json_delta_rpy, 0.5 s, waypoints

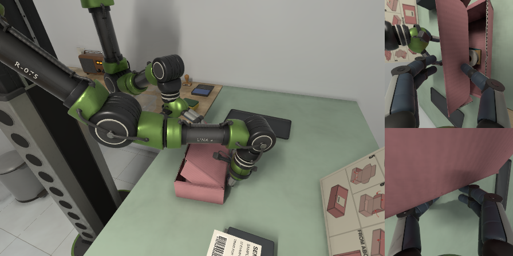R 578 7 43, -21 58 -79, 12 82 56, 35, tips 0 -26 145, 12 26 146, -12 25 146. L 450 16 160, 62 -29 -73, -72 17 -67, 45, tips 0 31 145, 12 -31 146, -12 -31 147. Base. Camera 580 -496 588, -21 78 -59, 97 23 -4

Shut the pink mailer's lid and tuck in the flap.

{"right": {"position": {"x": -0.4, "y": 0.0, "z": -0.2}, "rotation": {"roll": 0.0, "pitch": 0.0, "yaw": 0.1}, "grip": 0.27, "index": {"index_x": 0.0, "index_y": -0.2, "index_z": -0.2}, "middle": {"middle_x": 0.0, "middle_y": 0.1, "middle_z": 0.0}}, "left": {"position": {"x": -7.9, "y": 0.4, "z": -10.1}, "rotation": {"roll": -0.1, "pitch": -0.4, "yaw": 0.5}, "grip": 0.29, "thumb": {"thumb_x": 0.0, "thumb_y": -4.6, "thumb_z": -0.9}, "index": {"index_x": 0.0, "index_y": 3.9, "index_z": -1.0}, "middle": {"middle_x": 0.0, "middle_y": 4.6, "middle_z": -1.0}}, "base": {"forward": -0.1, "left": 0.0, "turn_left": 0.0}}
